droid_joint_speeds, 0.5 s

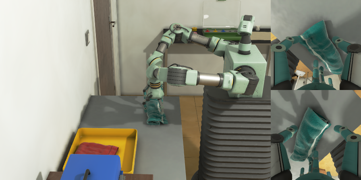R joints 109 19 -123 94 -92 76 44, 507 -90 872, -3 0 -100, -100 0 3, 111, tips 0 -63 147, 55 32 147, -55 32 147. L joints 104 18 -114 94 -100 84 49, 500 65 872, -3 0 -100, 100 5 -3, 100, tips 0 58 147, 50 -29 147, -50 -29 146. Torso joints 300. Base. Camera 445 1838 1891, 9 -89 -45, -100 -8 -2

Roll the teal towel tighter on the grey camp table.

[-0.12, -0.03, -0.01, -0.11, 0.01, -0.03, -0.06, 0.22, 0.000, 0.000, 0.000, 0.000, 0.000, 0.000, 0.000, 0.000, 0.000, -0.11, -0.03, -0.02, -0.10, 0.01, -0.03, -0.04, 0.30, 0.000, 0.000, 0.000, 0.000, 0.000, 0.000, 0.000, 0.000, 0.000, 0.000, 0.000, 0.000, 0.000]
